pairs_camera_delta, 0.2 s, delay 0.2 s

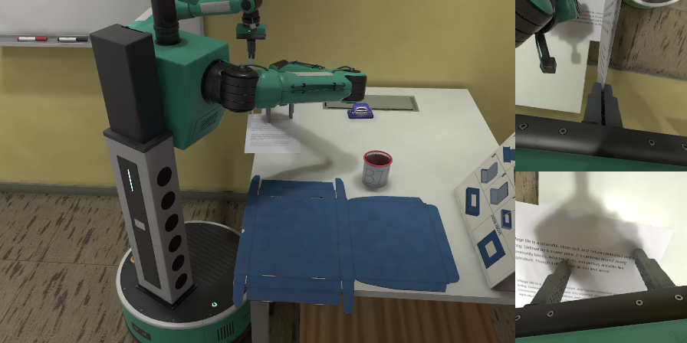R 91 -221 2023, 2 80 60, 95 -20 24, 85. L -23 -461 1952, 1 81 59, -100 -4 8, 2. Base. Camera 1030, -2 -81 -59

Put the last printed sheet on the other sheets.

R: position x=+2 y=-28 z=-23 rotation rx=+0.0 ry=-0.9 rz=-0.4 grip=+25 | L: position x=+0 y=+0 z=+0 grip=-1 | base forward=+0 left=+0 turn_left=+0.0
